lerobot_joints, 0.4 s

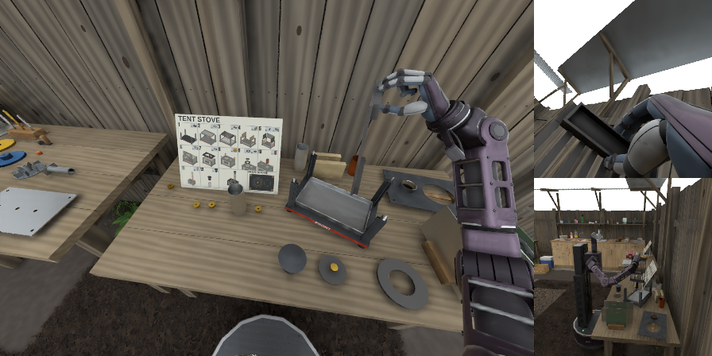R joints 51 42 -12 83 141 -57 -59, 545 -179 1159, 32 92 -24, 8 22 97, 24, tips 12 16 104, 19 53 105, 5 53 104, -8 36 47, -18 35 43. Torso joints 585. Base. Head 8 46. Camera 133 8 1307, 69 9 -72, 13 -99 0
{"j1.pos": 50.8, "j2.pos": 41.7, "j3.pos": -11.9, "j4.pos": 82.7, "j5.pos": 141.5, "j6.pos": -57.3, "j7.pos": -59.2, "grip.pos": 30, "thumb_x.pos": 11.8, "thumb_y.pos": 16.0, "thumb_z.pos": 104.4, "index_x.pos": 19.4, "index_y.pos": 52.5, "index_z.pos": 104.9, "middle_x.pos": 5.3, "middle_y.pos": 53.1, "middle_z.pos": 104.4, "ring_x.pos": -8.2, "ring_y.pos": 35.9, "ring_z.pos": 46.8, "little_x.pos": -18.5, "little_y.pos": 35.2, "little_z.pos": 42.6, "t1.pos": 584.6, "forward.pos": 0.0, "left.pos": 0.0, "turn_left.pos": 0.0, "pan.pos": 7.5, "tilt.pos": 45.7}

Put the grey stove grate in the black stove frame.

{"j1.pos": 39.8, "j2.pos": 41.5, "j3.pos": -3.0, "j4.pos": 84.3, "j5.pos": 141.5, "j6.pos": -58.9, "j7.pos": -64.6, "grip.pos": 12, "thumb_x.pos": 16.5, "thumb_y.pos": 54.0, "thumb_z.pos": 88.7, "index_x.pos": 17.8, "index_y.pos": 41.0, "index_z.pos": 100.5, "middle_x.pos": 4.8, "middle_y.pos": 44.8, "middle_z.pos": 101.2, "ring_x.pos": -8.3, "ring_y.pos": 35.2, "ring_z.pos": 47.4, "little_x.pos": -18.2, "little_y.pos": 35.2, "little_z.pos": 42.6, "t1.pos": 584.6, "forward.pos": -0.1, "left.pos": 0.1, "turn_left.pos": 0.0, "pan.pos": 7.5, "tilt.pos": 45.7}
